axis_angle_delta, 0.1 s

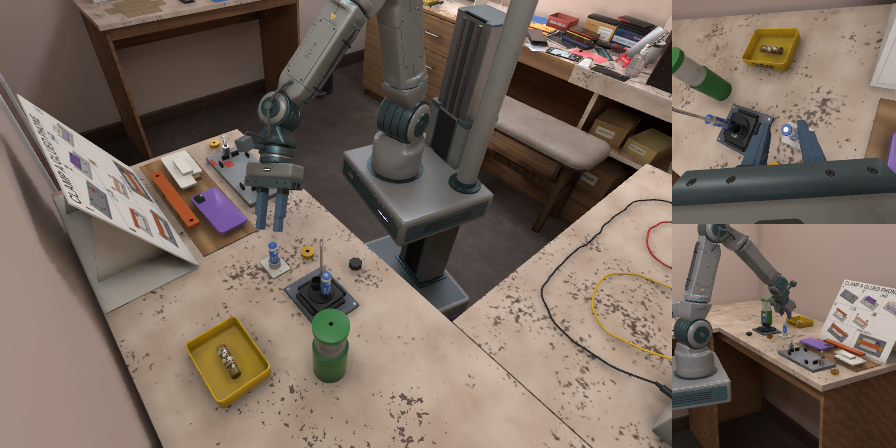R 507 222 962, 36 59 -72, 61 -74 -29, 32. Camera 645 785 1532, -32 -63 -70, -90 43 3

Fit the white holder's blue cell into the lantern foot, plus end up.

position: -1.8 -1.6 -1.0; rotation: -0.41 -0.73 0.55 17.0
